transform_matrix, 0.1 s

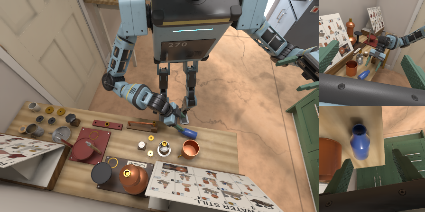R 426 -47 81, 19 62 -76, -97 22 -7, 69. L 424 299 434, 16 -98 -11, -99 -16 -5, 110. Base. Camera 777 -186 900, -49 3 -87, 7 100 -1
right matrix: -0.130 -0.972 0.194 0.426 -0.754 0.224 0.617 -0.047 -0.644 -0.066 -0.762 0.081; gripper: 0.069
left matrix: -0.029 -0.986 0.164 0.424 -0.113 -0.160 -0.981 0.299 0.993 -0.047 -0.107 0.434; gripper: 0.110
base: 0.000 0.000 0.000

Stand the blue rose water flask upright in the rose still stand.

right matrix: -0.205 -0.932 0.298 0.434 -0.697 0.353 0.625 -0.051 -0.687 -0.079 -0.722 0.068; gripper: 0.070
